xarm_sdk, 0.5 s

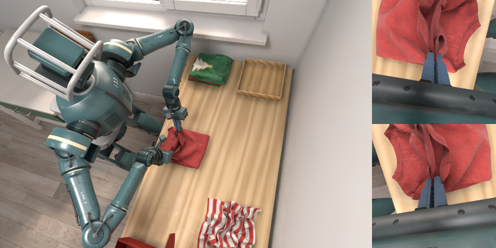R 326 -74 70, 17 44 -88, 99 -7 15, 4. L 324 60 72, 15 -44 -89, -98 2 -18, 3. Base. Camera 627 -311 1045, -25 37 -89, 94 29 -14
right.set_servo_cartesian([326.2, -73.6, 70.0, 170.2, -26.2, 90.4])
right.set_gripper_position(27)
left.set_servo_cartesian([324.1, 59.7, 71.7, -168.5, -25.4, -96.3])
left.set_gripper_position(26)
base.move(0.0, 0.0, 0.0)

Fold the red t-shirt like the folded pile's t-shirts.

right.set_servo_cartesian([300.4, -72.2, 42.9, 168.8, -26.3, 90.9])
right.set_gripper_position(9)
left.set_servo_cartesian([296.8, 61.2, 45.0, -167.0, -25.5, -96.9])
left.set_gripper_position(7)
base.move(-0.1, 0.0, 0.0)
